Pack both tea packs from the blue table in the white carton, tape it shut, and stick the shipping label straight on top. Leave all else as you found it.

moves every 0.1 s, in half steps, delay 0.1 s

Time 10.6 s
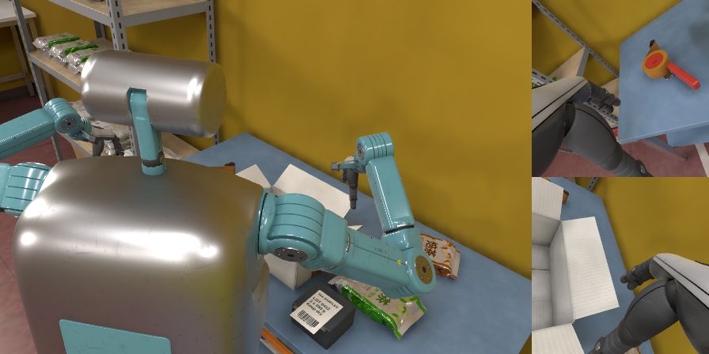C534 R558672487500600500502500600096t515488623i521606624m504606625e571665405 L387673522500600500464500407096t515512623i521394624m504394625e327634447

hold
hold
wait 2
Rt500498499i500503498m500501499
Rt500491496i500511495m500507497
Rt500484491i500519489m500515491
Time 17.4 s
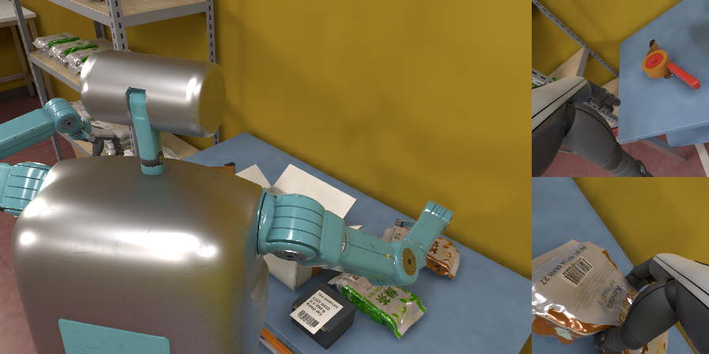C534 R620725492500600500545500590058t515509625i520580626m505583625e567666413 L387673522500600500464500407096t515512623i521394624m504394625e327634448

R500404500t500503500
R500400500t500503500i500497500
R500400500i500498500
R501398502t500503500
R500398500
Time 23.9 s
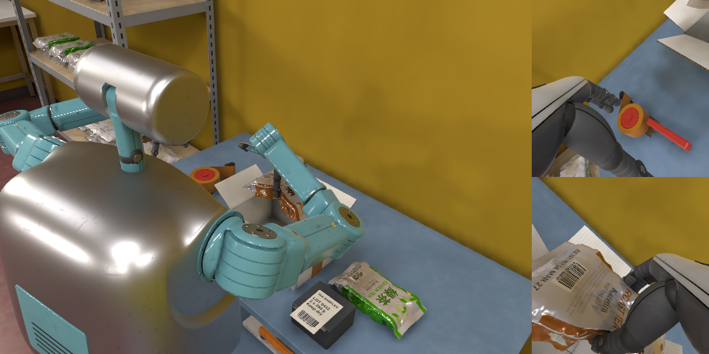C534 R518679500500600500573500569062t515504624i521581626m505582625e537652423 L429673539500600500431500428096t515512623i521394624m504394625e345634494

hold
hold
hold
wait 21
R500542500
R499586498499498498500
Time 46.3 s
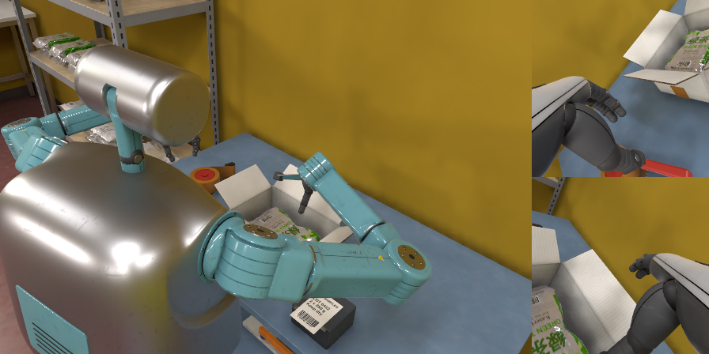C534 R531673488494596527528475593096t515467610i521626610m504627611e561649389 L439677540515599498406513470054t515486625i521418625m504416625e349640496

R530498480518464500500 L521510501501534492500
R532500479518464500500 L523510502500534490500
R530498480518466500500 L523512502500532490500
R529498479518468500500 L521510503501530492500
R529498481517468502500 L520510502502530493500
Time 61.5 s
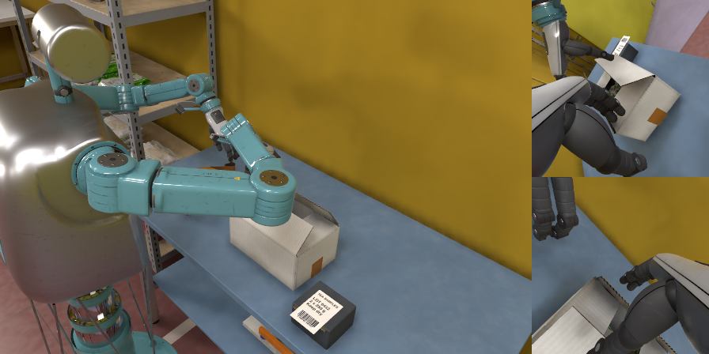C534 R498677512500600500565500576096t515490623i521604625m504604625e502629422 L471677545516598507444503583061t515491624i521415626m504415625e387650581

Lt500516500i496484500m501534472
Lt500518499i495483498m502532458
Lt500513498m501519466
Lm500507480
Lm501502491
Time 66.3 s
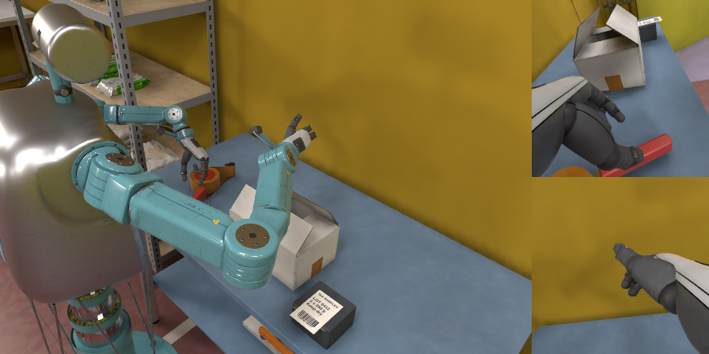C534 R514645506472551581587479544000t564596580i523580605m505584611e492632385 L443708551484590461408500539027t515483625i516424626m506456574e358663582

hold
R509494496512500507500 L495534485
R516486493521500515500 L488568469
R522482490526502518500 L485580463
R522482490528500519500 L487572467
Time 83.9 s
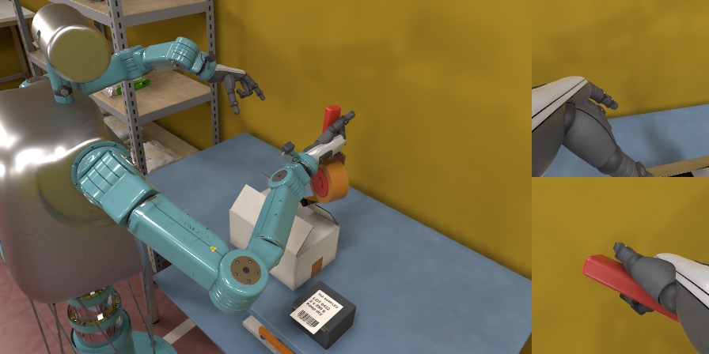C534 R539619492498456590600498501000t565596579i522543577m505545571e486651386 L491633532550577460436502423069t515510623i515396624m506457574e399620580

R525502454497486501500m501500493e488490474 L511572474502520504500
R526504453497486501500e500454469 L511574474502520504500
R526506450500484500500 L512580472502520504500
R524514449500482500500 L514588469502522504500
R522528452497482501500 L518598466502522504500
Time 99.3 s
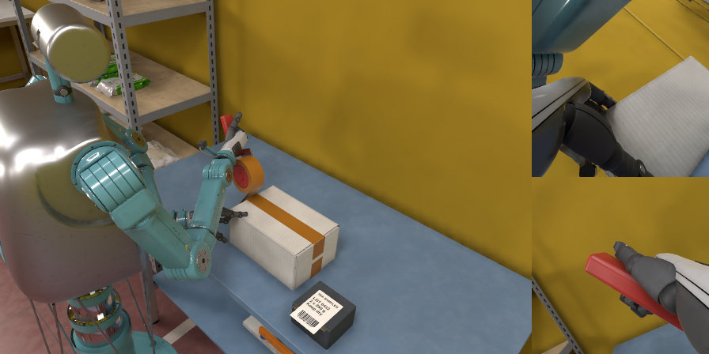C534 R472665559462507592588473539000t565596578i521539574m505541568e454690438 L479714498584554507446584495070t515511623i515395624m506457574e394677551

hold
Lm501500501
R500500500e507496497
Re518492494
Re528490492 Li501506501
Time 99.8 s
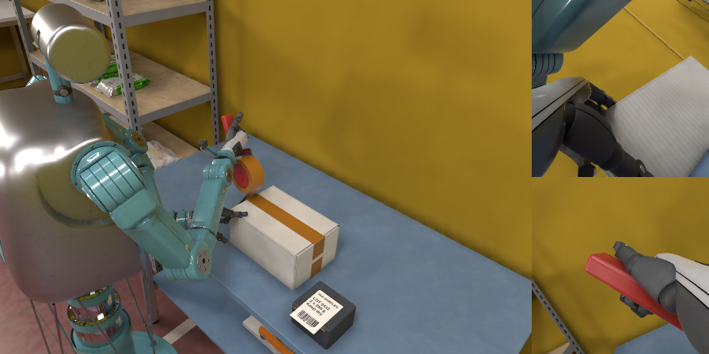C534 R472665559461506592588474539000t565596578i521539574m505541568e455690438 L479714498584554507446584495071t515511623i515394623m507456574e394677551

Re533488492
Re535486493
Re537482492 Lm499500500
Re540480492
Re542478493 Li501504501
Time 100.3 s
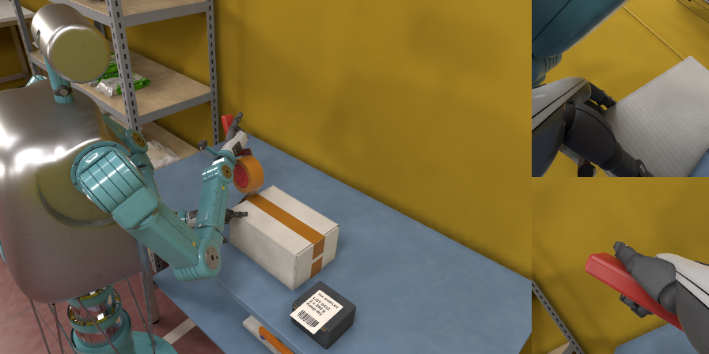C534 R472665559462506592588474539000t565596578i521539574m505541568e461687437 L479714498584554507446584495071t515511623i515394623m507456575e394677551

R503488495500500500500e537480492 L496504507501500514500t500495501i500502501
R506470487504500505500e528486489 L486494515499502529500t500489501i500501501e498474541
R506456483506500509500e519490488 L478484522498502538500t500487501e498462557
R504454481508500510500e515492490 L473478526498504541500t500489500
R504454481508500510500m500503492e513494489 L468478530497504543500t500490500
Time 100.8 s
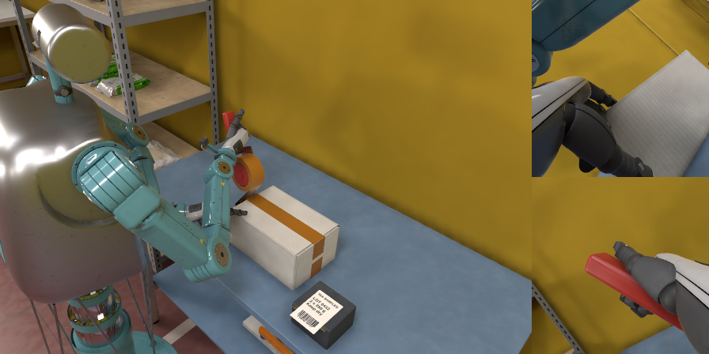C534 R473660557462501592589476537000t565596578i521539574m505541568e467685434 L476713500575566506434575495062t515501625i516392623m506456575e394673558

R505454480509500508500e512494491 L464480537498504541500t500490500
R504454481508500507500e511494493 L461484544498504541500
R506454483508500510500e510494495 L458486550500504539500t500494500i499508503m500500499
R509454482506500509500e513492494 L456488553498504541500m500500498
R511456481508500507500e517488491 L456490553498504541500t500494499i499513503m500500497
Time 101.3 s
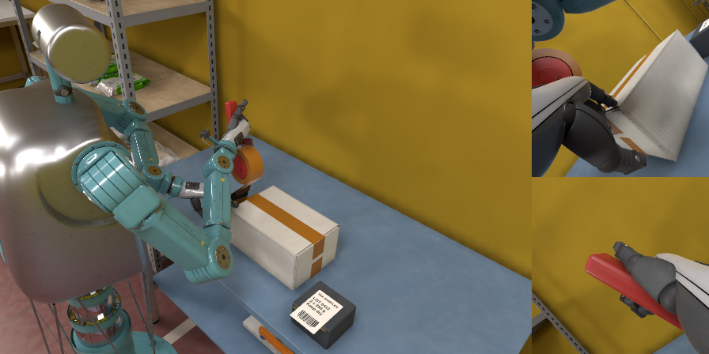C534 R474647552462488592592481535000t565596578i521539574m504541568e468684433 L466708510547588503412547498048t515488625i516393623m506456574e391660573

R514456480506500506500e521486492 L458486550498504538500t500493499i500509502
R515456479506500506500e522486490 L457488551498504538500t500492499i500508502m500500498
R520462482504502505500e521488492 L457482556497502540500t499500500i500501499m500500503
R528468484503506502500e518488494 L458472561495498539500i500504498m500500503
R533476485501510498500e516490493 L465452565492492533500t500503501i500503498
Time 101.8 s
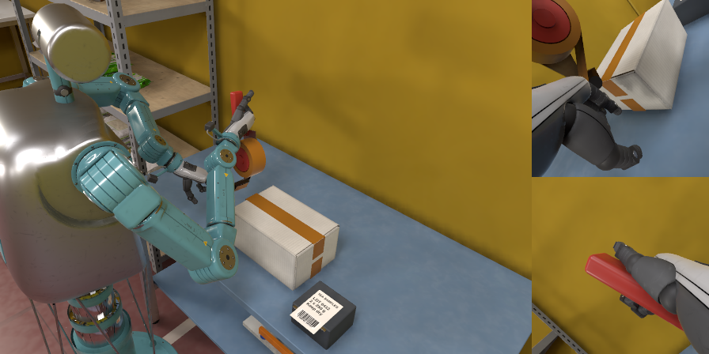C534 R478636547464479591593484533000t565596578i521539574m504541568e471682431 L453706524514599500401514501032t515479624i515409627m506456572e386641585

R534478486499512497500e516490493 L475432569487484522500i500507499
R531484488499514497500e508494498 L487414567484476511500i500511500
R525490494499516497500e495502504 L499406563483470501500t500498499i500505500
R520496498499516497500e487508511 L505404557483468494500t501480496i501518498m500500498
R520498498498518496500e484510511 L506404555482466491500t500501500i500502500m501500500
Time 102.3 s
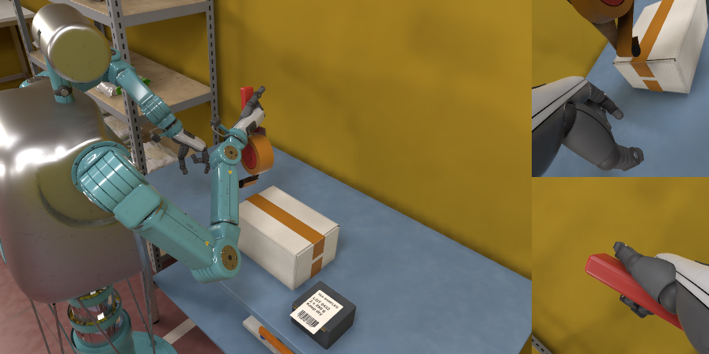C534 R487631544474477594596483523000t565596578i521539574m504541568e471682431 L447688540499599489401497485030t515482625i515419626m506456574e372623592

R520500498498518496500e485510514 L507404554483466490500t500497500i500507500
R520498498498518496500e485508514 L508404552483466490500t499511502i499496501m500500501
R520498498499518497500e487506513 L509406550483468490500
R519498500499518497500e490502513 L512406547483468490500t500505500
R520498498498518496500e492502514 L516408535483468490500
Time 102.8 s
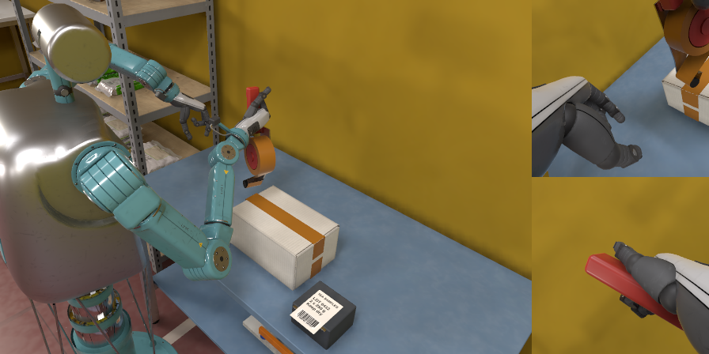C534 R493631543488477597598480507000t565596578i521539574m504541568e466685434 L450663553513596475410501456026t515481625i515424626m506456574e359614594

R520498498498518496500e488504516 L521412524483466490500
R520498498499518497500e485504517 L524416510483466490500
R520500498499518497500e484504518 L531418500483468490500
R520498498498518496500e484504518 L536420487483468490500
R522498499498518496500e486502520 L540424480483468490500
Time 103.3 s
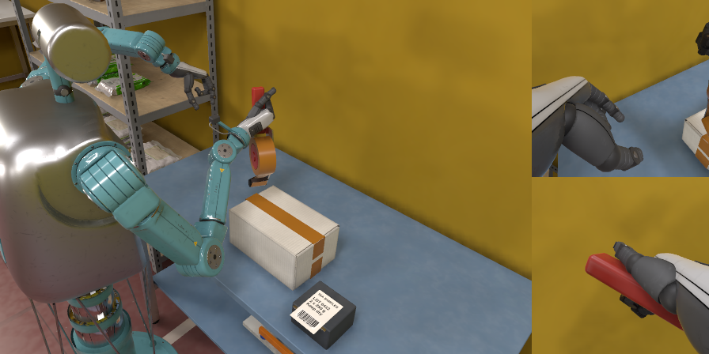C534 R498631543503476597597478491000t565596578i521539574m504541568e461687439 L456639558531589466427499432028t515482624i515423626m506456574e359606592

R521498501499518497500e486500520 L542424474483466490500
R519498500499518497500e486500520 L543424472483466490500
R519498500499518497500e485500521 L541424471483468490500
R520498498498520499500e488500521 L543426472483468490500
R519500500498518499500e489498522 L544428470483468490500
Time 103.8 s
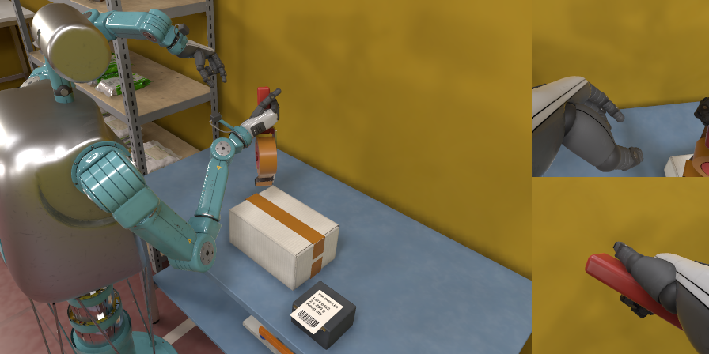C534 R504630542518474595594475476000t565596578i521539574m504541568e456687444 L468619552549580465450492414028t515482624i515423626m506456574e372595587

R520498498498518496500e490496520 L546432467483466490500
R522498499498518496500e496494519 L556454461483468490500
R521498501498518499500e504492516 L571486456483468490500
R521500501498518499500e510490515 L580520453486472489500
R521498501498518499500e512488514 L582542449489476491500
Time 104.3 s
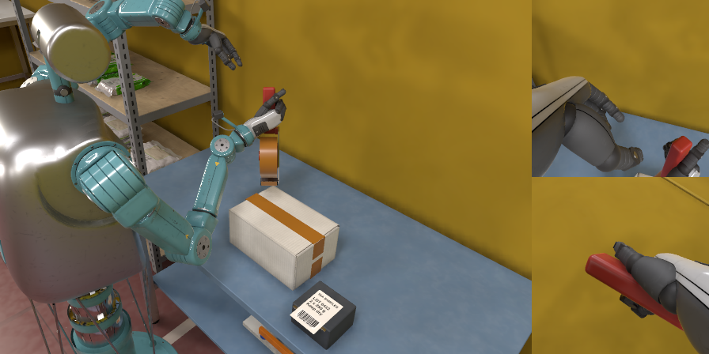C534 R510630542533473591588474461000t565596578i521539574m504541568e454686449 L482605543565570470476481405028t515482624i515423626m506456574e389586576

R514498499498514499500e511492509 L562538460492482493500
L529520480
hold
hold
hold
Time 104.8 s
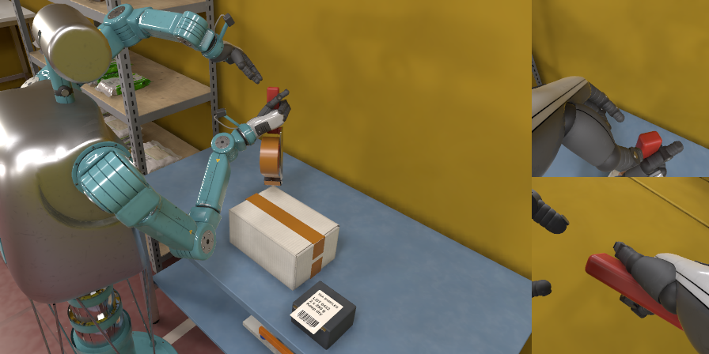C534 R514630541541472587584473452000t565596578i521539574m504541568e456685451 L495612535572565475487476404028t515482624i515423626m506456574e402587567

hold
hold
L499498502
hold
hold
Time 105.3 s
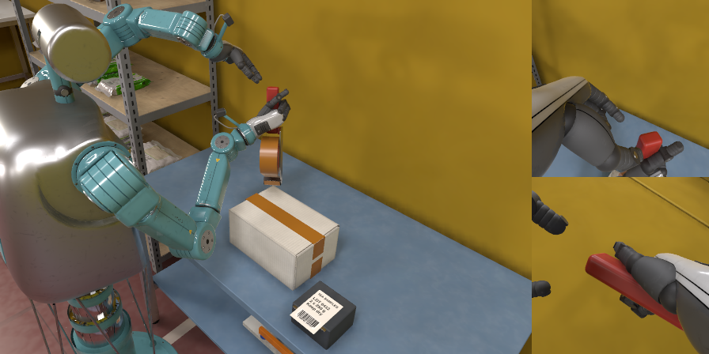C534 R513630541541472587584473452000t565596578i521539574m504541568e456685451 L495612536572565474487476404028t515482624i515423626m506456574e402587568

L504502498
L520518491503504499500
L536536482507506500500
L539540482507506500500
L532532486
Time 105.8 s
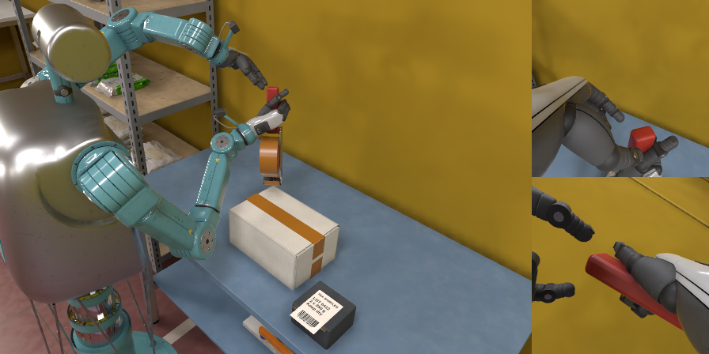C534 R513630541541472587584473452000t565596578i521539574m504541568e456685451 L500616533571566474484479403028t515482624i515423626m506456574e405589566

L525526489
L524524491
L516516493
L507506497
hold
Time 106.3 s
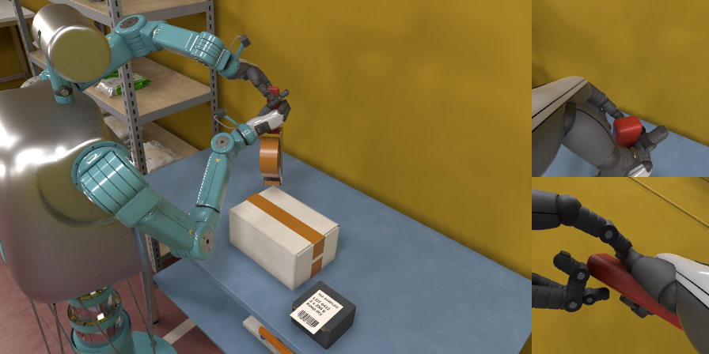C534 R514630541541472587584473452000t565596578i521539574m504541568e456685451 L506622531571566474484480403028t515482624i515423626m506456574e410593562

hold
Li500506499
hold
Li500506500
Li500504500
Li500504500
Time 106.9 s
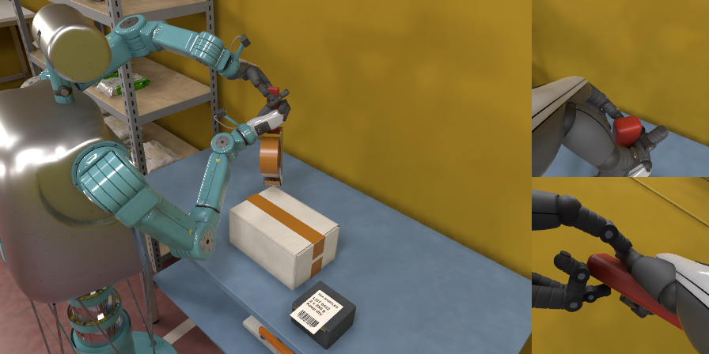C534 R514630541540472587584473453000t565596578i521539574m504541568e456685451 L506622531571566474483480403025t515482624i515429625m506456574e410593562

Li500505500
hold
Li500504500
Li500505500
Li500505500
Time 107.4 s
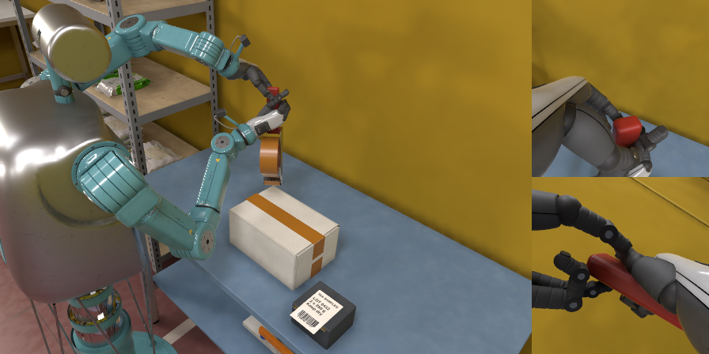C534 R514630541540472587584473453000t565596578i521539574m504541568e456685451 L506622531571566474483480403022t515482624i515435625m506456574e410593562

Li500505500
Lt501492499i501506498m500500499
Lm500500498
Lt501490499i501506498
Lt500492499m500500498
Li501507498
Lt500492499i501508498
Lt500491499i501509498m500500499
Lt501490499i502510497
Lt501488499i502512497m500500499
Lt501487498i502513496m500500499
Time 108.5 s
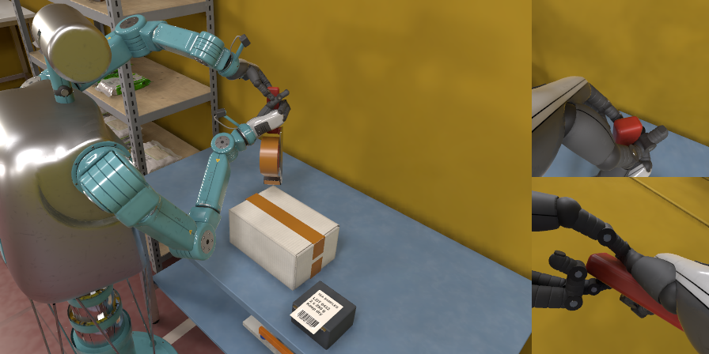C534 R514630541540472587584473453000t564596579i521539574m504541568e456685451 L506622531571566474483480403017t515479624i516438626m506456571e410593562

Lt501486498i502514496m500500499
Lt501486497i502515495m500500499
Lt501485497i502515495m500500499
Lt501484496i502516494m500500499
Lt501483496i502517494m500500499
Lt501482495i503518493m500500499
Lt501481496i503519493
Lm500500499
Lt501484496i503517493
Lt501490498i502512496
Lt500495499i501507498m500501500
Lm500501501
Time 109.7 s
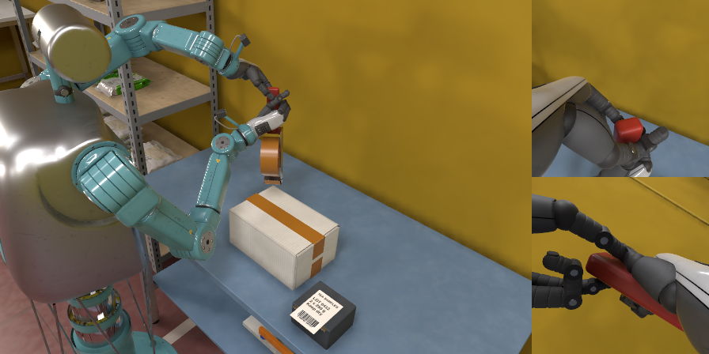C534 R514630541540471587584473453000t564597579i521539574m504541568e456685451 L506622531571565474483479404015t515477624i515439625m506456568e410593562

Lm500501502
L501500498m500500502
hold
hold
hold
hold
hold
hold
hold
hold
hold
Lt500495499
hold
hold
hold
hold
hold
hold
hold
L501502498
hold
hold
hold
hold
hold
hold
hold
hold
hold
hold
hold
hold
hold
hold
hold
hold
hold
hold
hold
hold
hold
hold
hold
hold
Li502508497
hold
hold
Li501508498
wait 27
Lt500498500i500503499
L501500498t500501500i500499500
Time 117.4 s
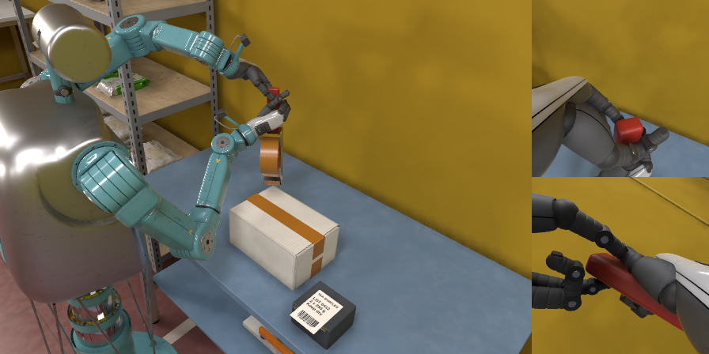C534 R514630541540472587584473453000t564597578i521539574m504541568e456685451 L506622531571566474483480404015t515478624i516439626m506456571e410593562

Li500499500
Lt500502500i500499500
Lt500503500i500498500
hold
Lt500503500
Lt500503500
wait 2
L497498501t501502501
L493496503
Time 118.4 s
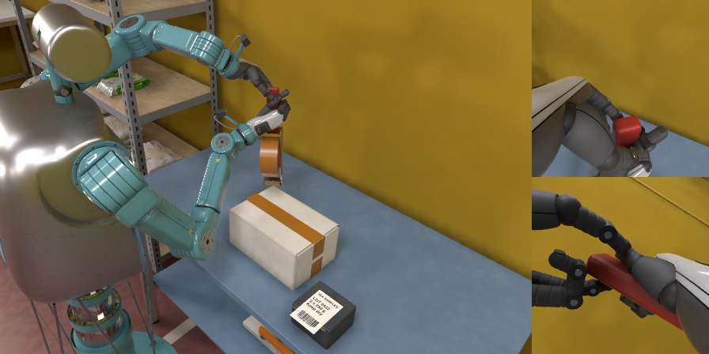C534 R513630541540472587584473453000t565596578i521539574m504541568e456685451 L506622531571566474483480403021t515481624i516435626m506456571e410593562

L493494503
Lt500498500i500499500m500500501
Lt500496500i500495500m500500502
Lt500495500m500500502
Lt500494500i499497500m500500502
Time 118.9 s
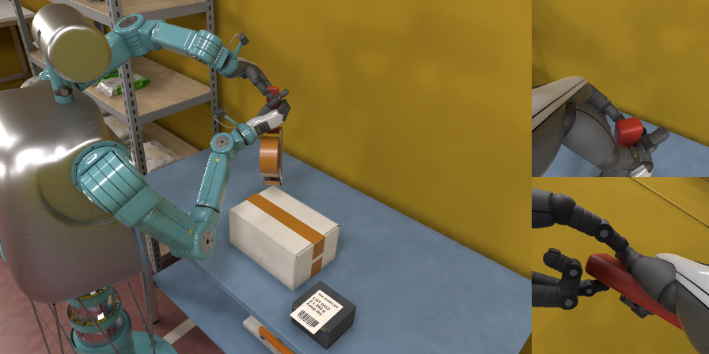C534 R513630541541472587584473452000t565596578i521539574m504541568e456685451 L505621531571566474484480403022t515482625i516434626m506456572e409593563

Li500506500m500500502
Lt500494500i500506500
Lt500494500i500507500
Lt500497500i500507500
Lt500497499i500504499
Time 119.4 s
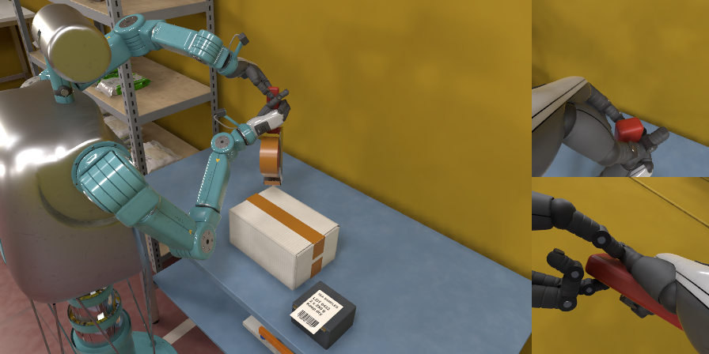C534 R514630541541472587584473452000t565596578i521539574m504541568e456685451 L505621532571566474484480403014t515475625i516436626m506456574e409593563

Lt501486496i502515495m500500498
Lt502472490i505527487m500500497
Lt504461482i508538478m500500497
Li508537478m500500497
Lt504461481i508538477m500500497
Lm500500497
Lm500500497
hold
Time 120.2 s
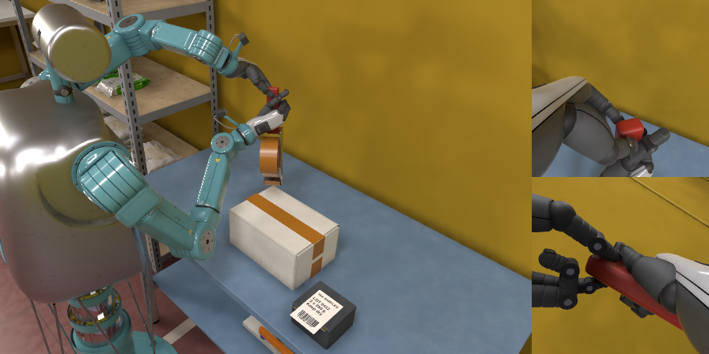C534 R513630541541472587584473452000t565596578i521539574m504541568e456685451 L505621532571566474484480403007t516470624i516440625m507456568e409593563

Lm500500497
hold
Lt505462481m500500497
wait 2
R500500500500500500500i501500494m501502494 Lm500499498
Ri500506508m501504510e508496498
Ri501524523m500523535
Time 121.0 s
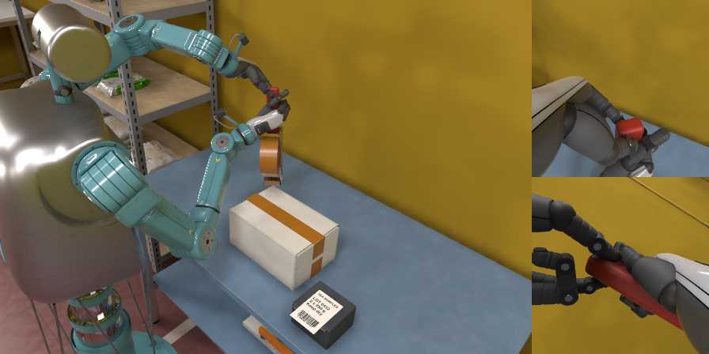C534 R513630541540472587584473452000t565596578i521539574m504541568e456685451 L505621532571566474484480403007t516470624i516440625m507456563e409593563

Ri501535528m500540540
Ri501533520m500534528
Ri501518508m500520510
Ri501510502m500510502
R501500503t501499501m500506501
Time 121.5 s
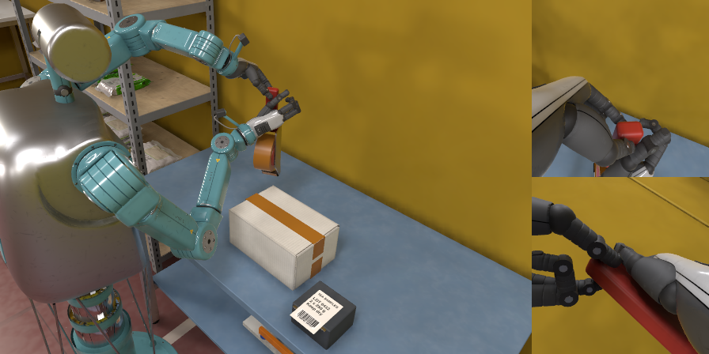C534 R514630541540472587584473452000t564596579i523576604m505578610e457684451 L505621532571566475484480403007t511469623i516440625m507455562e409593563

Lt511462482i507538478
Re512496496
hold
Lt512462481i508538478
hold
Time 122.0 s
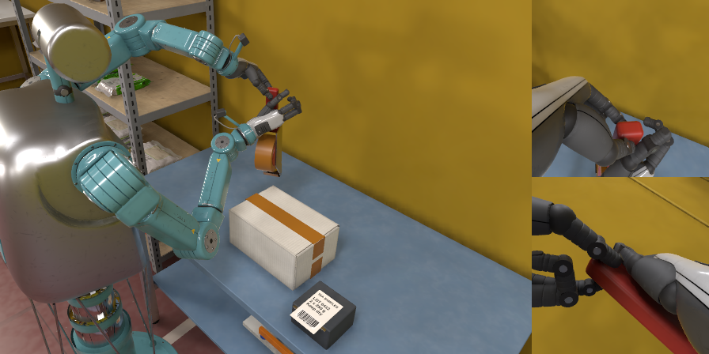C534 R514630541540472587584473452000t564596579i523580605m505584611e459684450 L505622532571566475484480403007t511469623i516440625m507455562e409593563

Rt501499501
R500502496
R499504478
R500506461t500499501e506512464
R502506450 Lt512461480
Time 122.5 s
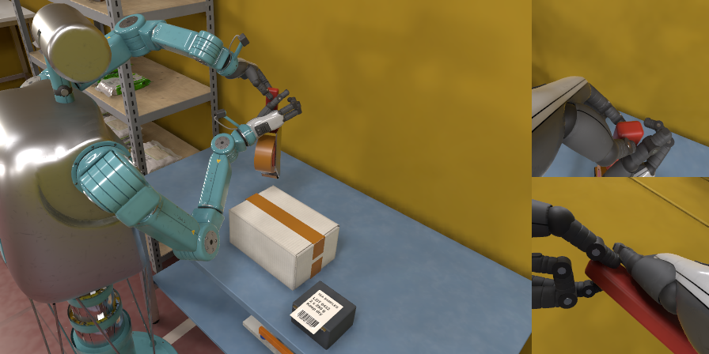C534 R514630540540472587584473453000t565595580i523580605m505584611e458685449 L505622532571566475484480403007t512470624i516440625m507455562e409593563

R502506450t499501500
R501504452
R500504458
R501504475t500500499
R501502491
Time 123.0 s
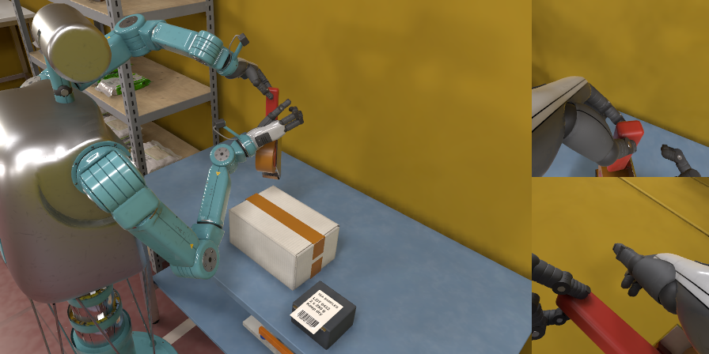C534 R514632527540472587584473453000t564596580i523580605m505584611e459688438 L505621532571566475483480403007t513470624i516440625m507455562e409593563

Lt513461481
hold
L498498499
hold
R499504495495500497500 L497500505502504501500
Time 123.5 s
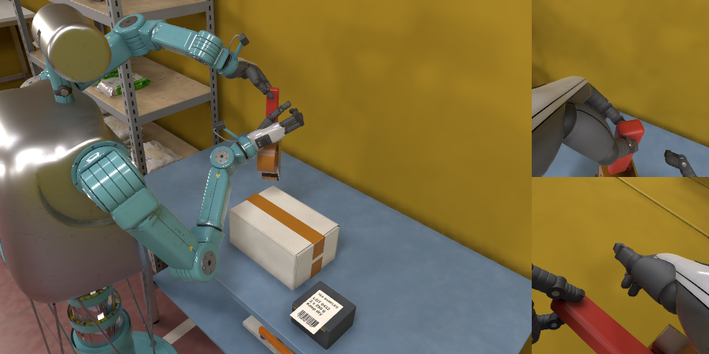C534 R514632526541472587584473452000t564595580i523580605m505584611e459688437 L505621532571566475484481403008t515470624i516440625m507455562e409593563

R494520475485498491500 L488508523507514504500t509460480i509536479
R491536457474496482500 L480516541512526507500e461504544
R488544451469496479500 L476520551515530509500
R486544450469496479500e516492400 L476520551517532510500
R486544450470496480500e515484402 L477520549517532510500
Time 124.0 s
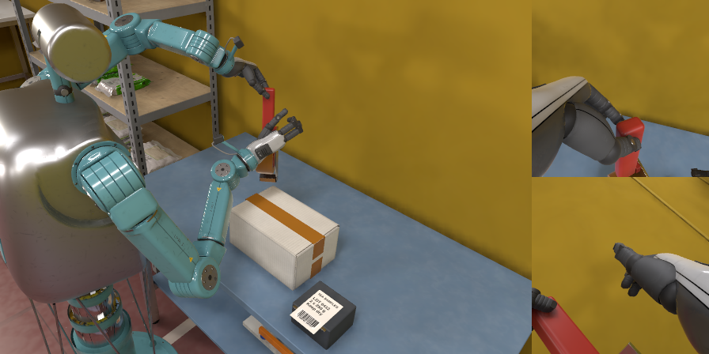C534 R512639519536483591581457460000t564595580i523580605m505584611e461689422 L501625538564571470470488406008t519471624i516441625m507455562e403594570

R488544451469496481500 L477520549517532510500t505460480i508536479
R488542451467496480500 L475520548517532510500
R488542451469496479500 L475520548515532509500
R488542451469496479500 L478518548515532509500
R487544452467496480500 L478520548517530510500
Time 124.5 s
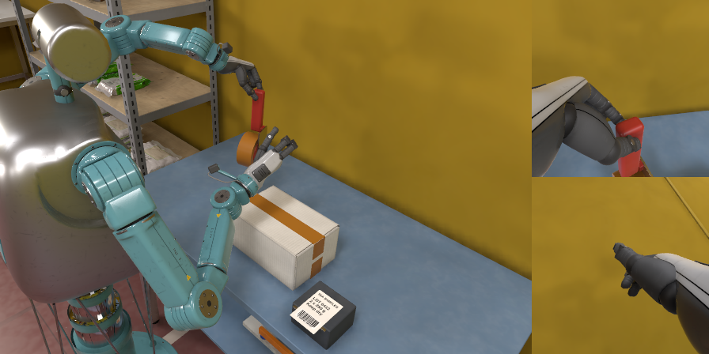C534 R509651506532503595572434478000t564595580i523580605m505584611e463683398 L495631551548581466444498417008t519471624i516441625m507455562e393598580

R487544452467496480500 L478520548517530510500
R487544452469494479500e507446427 L477520547517532510500e471508517
R487542452470494480500e508442432 L478520548517532510500
R487542452470496480500 L478520548517532510500
R487544452467496480500 L477520547517532510500t502460480
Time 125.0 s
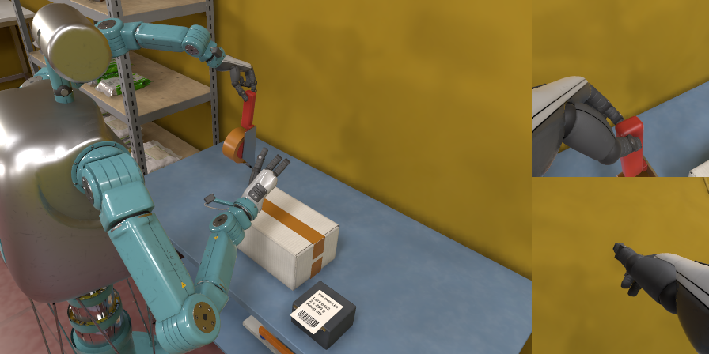C534 R505663494531524592558419502000t564595580i523580605m505584611e464671378 L489637563531590469423504436008t520471624i516441625m507455562e385601585

R487544452467496480500 L477520547517532510500
R486544454467496480500 L477520547519532511500
R486544454469496479500 L478520545519532511500
R487544452469496479500 L478520545519532511500
R487544452467496480500 L478520545517532510500
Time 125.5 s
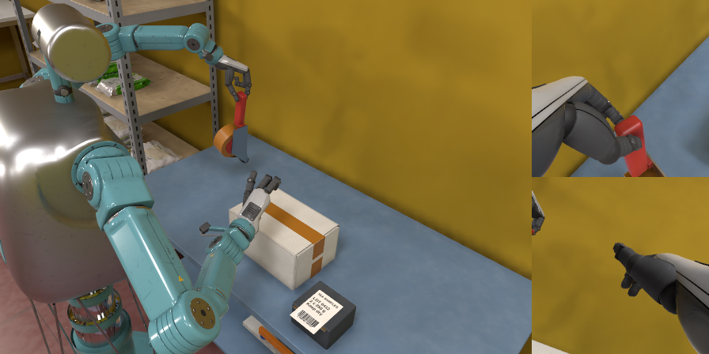C534 R502675481534544583542414528000t564595580i523580605m505584611e466655366 L482644576514596477408504461008t520470624i516441625m507455562e381606588

R486546454469496481500 L478520545517532510500
R487540459473496483500 L477522547519532511500t500461480i508537478e499506502
R492524474483498490500 L477522547519532511500
L478520545520532510500
L476520544520532510500
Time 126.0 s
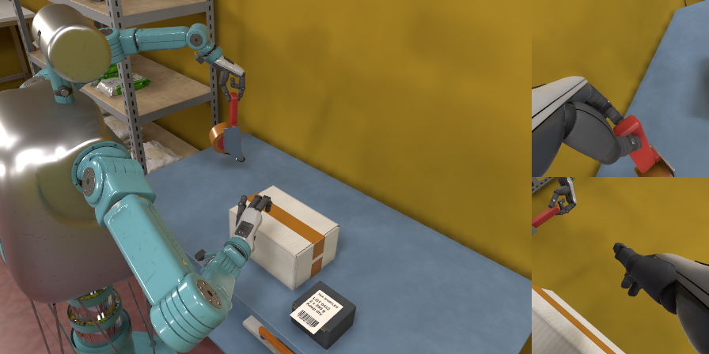C534 R499686470539557572528418550000t564595580i523580605m505584611e469641362 L476650588501600490401500489008t520470624i516441625m507455562e380609589

L476520544519532511500
L476522544519532511500
L479522543519532511500
L478520545520532510500t499461480
L476522544520532510500
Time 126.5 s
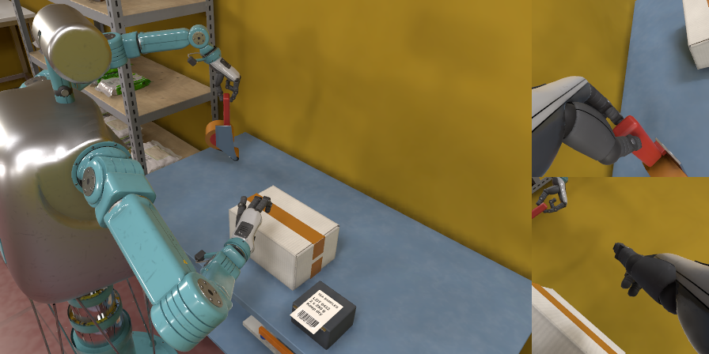C534 R499686470539557572528418550000t564595580i523580605m505584611e469641362 L470656601492599507402491517008t520470624i516441625m507455562e381613589

L474522543519532511500
L478518536517528510500
R500500500 L484514511e493494500
L488508488e484490504
L490504478503498502500e481492505
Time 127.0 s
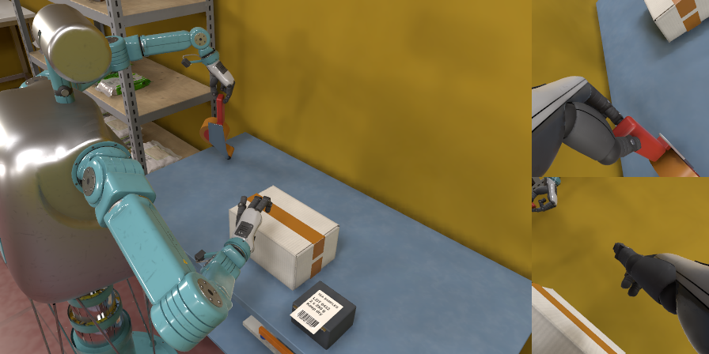C534 R499686470539557572528418550000t564595580i523580605m505584611e469641362 L464662610488597523410480538008t519470624i516441625m507455562e382614589

L488508469502496501500e479502508
L482514449500494500500e465502512
L472518430498494499500
L469522420498492499500t500461481i508538478
L467524419497492501500
